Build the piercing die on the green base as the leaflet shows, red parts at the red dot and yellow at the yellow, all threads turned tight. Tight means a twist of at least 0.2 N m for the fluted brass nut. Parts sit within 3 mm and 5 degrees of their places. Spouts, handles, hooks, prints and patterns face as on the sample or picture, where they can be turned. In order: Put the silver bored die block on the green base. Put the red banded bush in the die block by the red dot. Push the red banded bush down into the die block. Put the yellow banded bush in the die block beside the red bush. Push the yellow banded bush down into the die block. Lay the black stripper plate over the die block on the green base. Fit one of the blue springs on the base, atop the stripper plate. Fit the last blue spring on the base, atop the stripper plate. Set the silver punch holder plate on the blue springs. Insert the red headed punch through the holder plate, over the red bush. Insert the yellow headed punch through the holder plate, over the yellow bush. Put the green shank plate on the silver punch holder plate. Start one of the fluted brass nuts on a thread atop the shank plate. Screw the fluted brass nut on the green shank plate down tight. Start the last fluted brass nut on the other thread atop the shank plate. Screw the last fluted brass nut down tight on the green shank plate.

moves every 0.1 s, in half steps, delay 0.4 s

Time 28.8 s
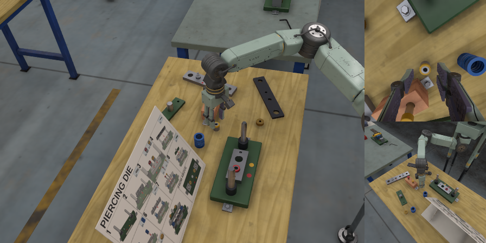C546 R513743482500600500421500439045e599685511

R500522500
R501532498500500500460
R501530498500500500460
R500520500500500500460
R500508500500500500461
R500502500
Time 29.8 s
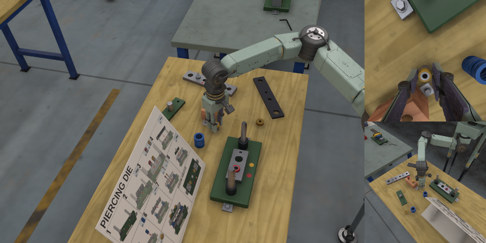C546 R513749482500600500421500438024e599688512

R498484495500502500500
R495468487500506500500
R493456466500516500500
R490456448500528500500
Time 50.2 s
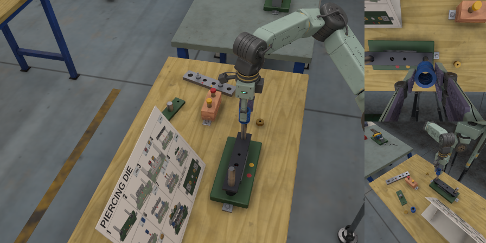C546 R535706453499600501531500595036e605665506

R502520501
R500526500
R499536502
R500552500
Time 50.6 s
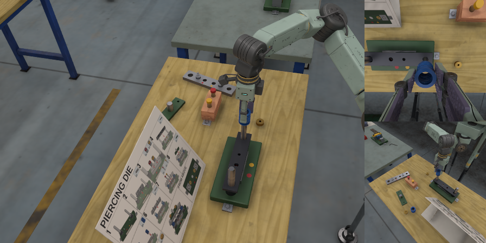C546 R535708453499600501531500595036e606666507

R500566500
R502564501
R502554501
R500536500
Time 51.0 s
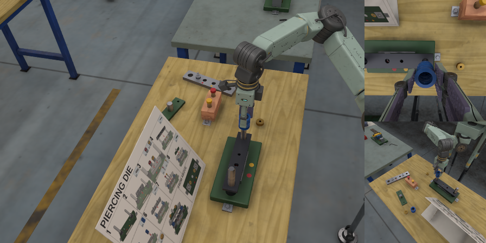C546 R535715453499600501531500595036e606668508

R500522500
R500508500
hold
hold
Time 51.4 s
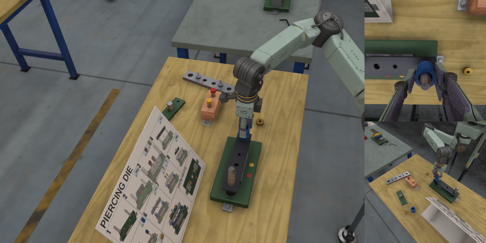C546 R535727453499600501531500595036e605673510

R500504500500500500511
hold
hold
hold
R500496500
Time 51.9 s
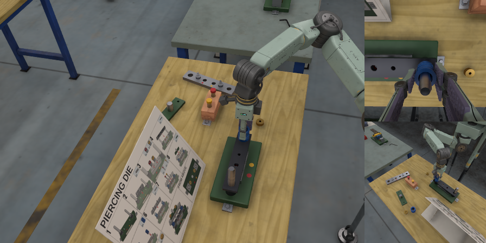C546 R535729453499600501531500595036e605675510

R500482500
R500460500
R500432500
R497410501
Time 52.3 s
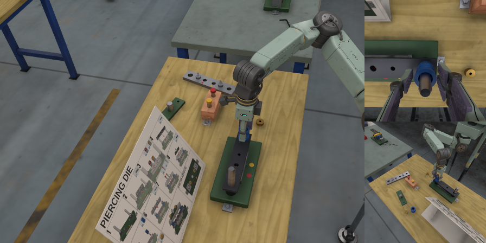C546 R535729453499600501531500595047e605675510

R488396508
R476396515498502499500
R463398525e479468473
R453402532500502500510e468470468
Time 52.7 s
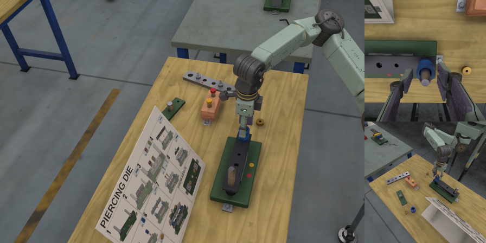C546 R535722453498600501531500595047e606671509

R446408537501504498500
R444410539
R446416537500504500500
R451424533
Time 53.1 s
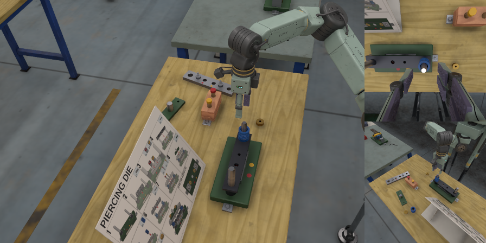C546 R531700457499600500532501595047e604663505

R463444525
R475462517
R487484510
R496496505
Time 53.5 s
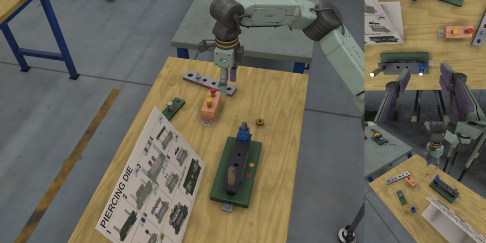C546 R520681464500600499535501594057e596657496

hold
hold
B501501500
B507505500
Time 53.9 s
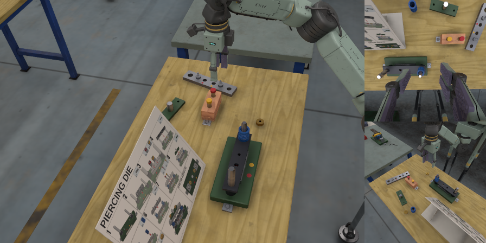C546 R514673468499600499535501594057e591654490

B518513500
R496502498 B532522500
B542529500
B548533500
B547533500
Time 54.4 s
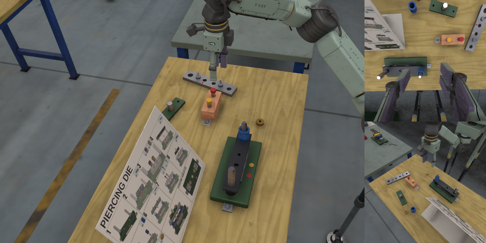C546 R514673468499600500535501594057e590654490

B543530500
B534523499
B523515499
hold
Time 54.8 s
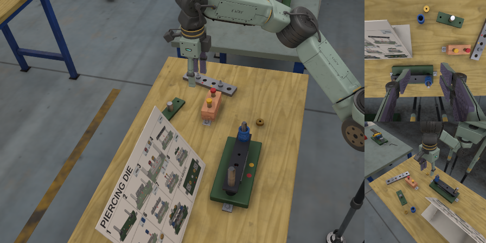C546 R495673462499600500535501594057e572654485

hold
hold
hold
hold
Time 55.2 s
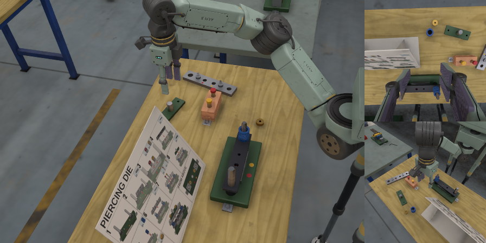C546 R477673458500600500535500594057e555654480

hold
R502500501
R499512508
R496524518
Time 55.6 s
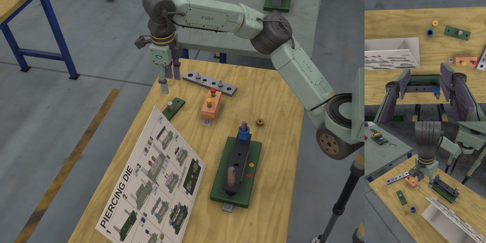C546 R478673458499600500535500594057e555654480

R497544536
R497560551500498500500
R494576558
R489582559500498500500
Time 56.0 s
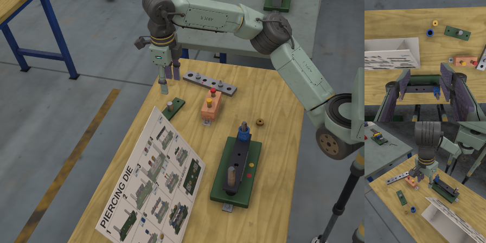C546 R477673458499600500535500594057e555654480

R484590556500498500500
R477592547500496500500
R467596536
R458596521500498500500
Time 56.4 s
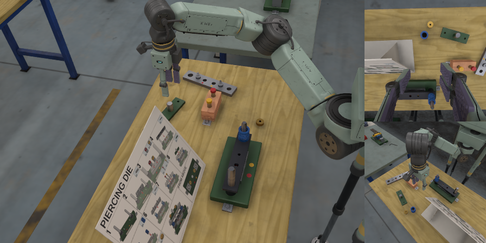C546 R476685467499600500534500594057e557660487

R449592502502498501500
R445586487502496501500
R446576474
R452566470
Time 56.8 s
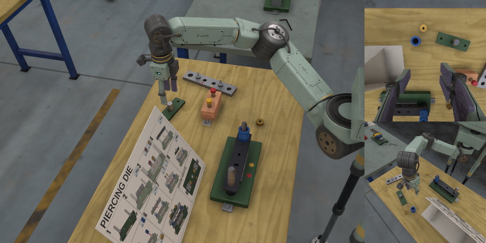C546 R472704477500600500532500595057e557670492

R467548475
R480536485
R492518492
hold
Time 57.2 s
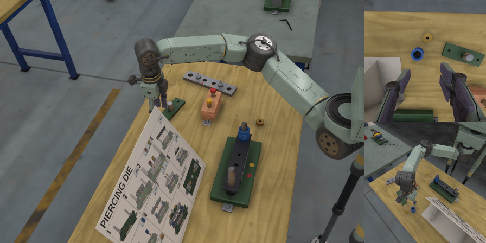C546 R461722476500600500530500595057e548679490

hold
hold
hold
R499514502
